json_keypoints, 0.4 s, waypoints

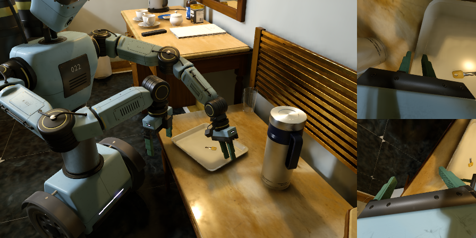R 486 -29 186, 0 0 -100, 0 100 0, 110. L 671 187 35, 40 -18 -90, -82 37 -43, 28. Camera 936 -677 770, -42 74 -53, 88 48 -3
{"right": {"points": [485.6, -29.4, 306.0, 485.7, -94.4, 186.0, 485.6, 35.6, 186.0]}, "left": {"points": [623.1, 208.5, 143.3, 651.1, 196.1, 24.8, 690.3, 178.3, 45.6]}}

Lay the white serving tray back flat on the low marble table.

{"right": {"points": [485.5, -29.4, 306.0, 485.6, -94.4, 186.0, 485.5, 35.6, 186.0]}, "left": {"points": [619.5, 210.8, 208.9, 647.3, 198.4, 90.3, 686.6, 180.6, 111.1]}}
